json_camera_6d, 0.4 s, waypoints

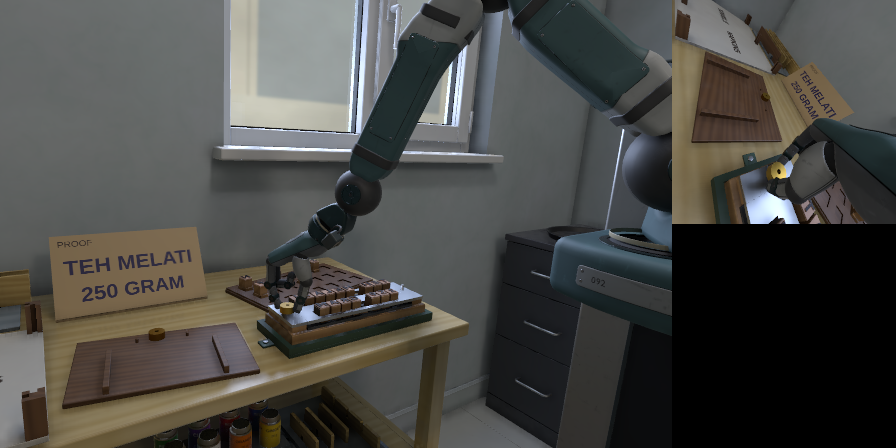R -86 140 775, -5 98 20, -93 -12 35, 11, tips 14 28 125, 15 64 125, 6 45 70. Base. Camera 365, 5 -98 -20
{"arm": {"position": [-0.086, 0.140, 0.775], "rotation": [-0.366, 0.167, -0.916, -0.929, -0.123, 0.349], "gripper": 0.011, "thumb": [0.014, 0.028, 0.125], "index": [0.015, 0.064, 0.125], "middle": [0.006, 0.045, 0.070]}, "base": [0.000, 0.000, 0.000]}

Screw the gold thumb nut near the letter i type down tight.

{"arm": {"position": [-0.086, 0.140, 0.775], "rotation": [-0.365, 0.165, -0.916, -0.929, -0.122, 0.348], "gripper": 0.017, "thumb": [0.006, 0.025, 0.125], "index": [0.024, 0.067, 0.125], "middle": [0.006, 0.045, 0.069]}, "base": [0.000, 0.000, 0.000]}
